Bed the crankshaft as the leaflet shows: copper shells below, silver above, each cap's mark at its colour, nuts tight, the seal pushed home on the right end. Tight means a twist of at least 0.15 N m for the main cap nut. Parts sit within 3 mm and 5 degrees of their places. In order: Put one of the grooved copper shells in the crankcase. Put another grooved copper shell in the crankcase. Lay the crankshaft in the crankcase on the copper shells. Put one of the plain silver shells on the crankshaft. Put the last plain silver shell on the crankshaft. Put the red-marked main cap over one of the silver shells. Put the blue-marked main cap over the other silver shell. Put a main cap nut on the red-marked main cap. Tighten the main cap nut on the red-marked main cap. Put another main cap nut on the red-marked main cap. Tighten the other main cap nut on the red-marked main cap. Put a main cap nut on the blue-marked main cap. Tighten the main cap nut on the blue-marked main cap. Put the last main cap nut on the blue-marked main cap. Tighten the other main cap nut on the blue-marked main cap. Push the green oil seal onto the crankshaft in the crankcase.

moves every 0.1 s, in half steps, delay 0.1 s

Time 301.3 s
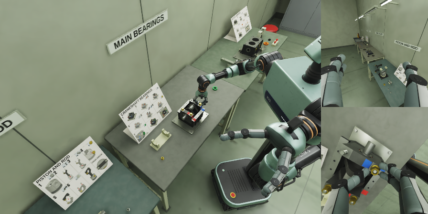C549 R561785495500600501600500491022t500480645i512518646m488519646e637721520 L544609298410517460460506592126t500575645i512426647m488426647e587677311

R504498498500516500500t500504500i500495500m500496500
R504498498500530500500
R504498498500528500500t500504500i500495500m500496500
R502498500500524502500t500504500m500496500
R502498500500538502500t500502499i500498499m500499500
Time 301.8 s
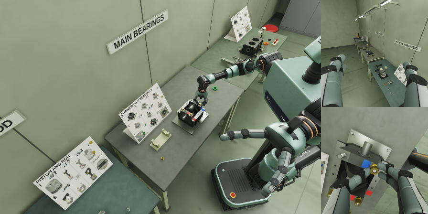C549 R561785495500600500597500475014t500483645i512514646m488515646e637722520 L544609298410517460460506592126t500575645i512426647m488426647e587677311

R502498500500560500500t500511495i500491496m500493497
R502498498498586500500t500519490i500485493m500487494
R502498498498602500500t500517492i500486494m500489495
R504498498500610500500t500514494i500488495m500492497
R504496498500614500500t500517492i500485494m500489495
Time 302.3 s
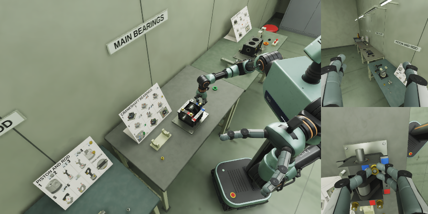C549 R561785495500600500563500422008t500486644i512512646m488511645e637722520 L544609298410517460460506592126t500575645i512426647m488426647e587677311

R504496498500614502500t500520490i500483493m500487494
R502498498500614502500t500523488i500481491m500485493
R502498498500616500500
R502496498500614500500
R502496496500614500500t500522489i500482492
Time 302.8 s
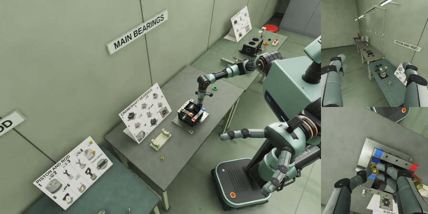C549 R561785495499600500462500407008t500486644i512512646m488511645e637721520 L544609298410517460460506592126t500575645i512426647m488426647e587677311

R502496496500612500500
R502496496500612500500
R502496496500616500500
R502496496500616500500
R500498496500614502500
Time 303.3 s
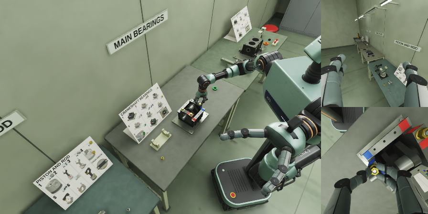C549 R561785495500600500401500489008t500486644i512512646m488511645e637722520 L544609298410517460460506592126t500575645i512426647m488426647e587677311

R500498496500616502500
R500496498498614500500
R500496498498614500500
R498498498500614500500t500520490i500483492m500486493
R498498498500616500500
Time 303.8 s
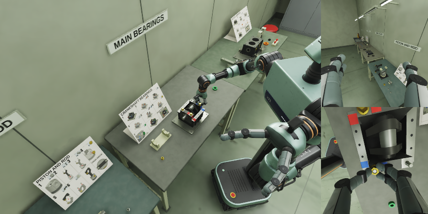C549 R561785495499600500441500581008t500486644i512512646m488511645e637721520 L544609298410517460460506592126t500575645i512426647m488426647e587677311

R500498498498614500500
R500498500498616502500
R500498500500614502500
R500498500500610500500
R500498500498574500500
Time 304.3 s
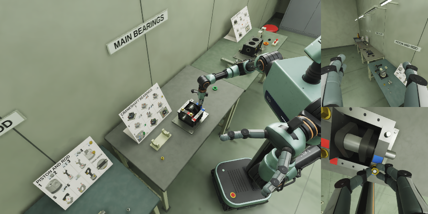C549 R561786495500600501544500590008t500486644i512512646m488511645e637722519 L544609298410517460460506592126t500575645i512426647m488426647e587677311

R500496500498530502500
R500496500500506502500
hold
hold
Rt500517492i500485493m500487494
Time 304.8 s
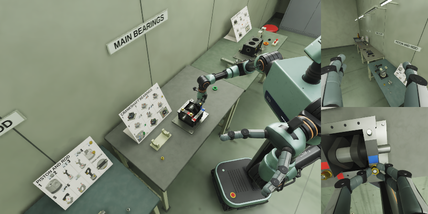C549 R561786495500600500571500570008t500486644i512512646m488511645e637722519 L544609298410517460460506592126t500575645i512426647m488426647e587677311

R500498500500494500500t500507497i500494498m500495498
R500498500500490500500t500499500i500501500m500501500
R502496500500480502500t500498500i500502500m500502500
R502498502500446502500t500497500i500503500m500503500
R502498502500408500500t500497500m500503500
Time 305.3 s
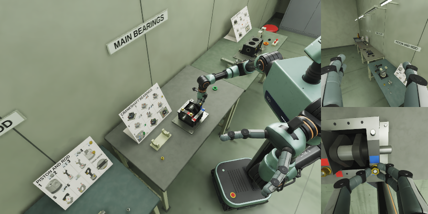C549 R561785495499600501562500579012t500484644i512514647m488513645e637722519 L544609298410517460460506592126t500575645i512426647m488426647e587677311

R502498500500392500500t500498500
R502498498500388500500
R504498500500388500500i500503500m500502500
R504498500500390500500t500499501m500502501
R504498500500388500500m500503501
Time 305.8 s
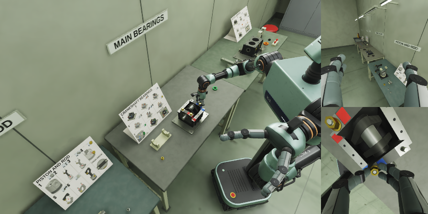C549 R561785495499600500467500595017t500482644i512517646m488516645e637722520 L544609298410517460460506592126t500575645i512426647m488426647e587677311

R502498498500386500500t500499501
R502498500502388500500t500499500
R502498500502388500500t500499500
R502498500500390500500
R502498500500388500500
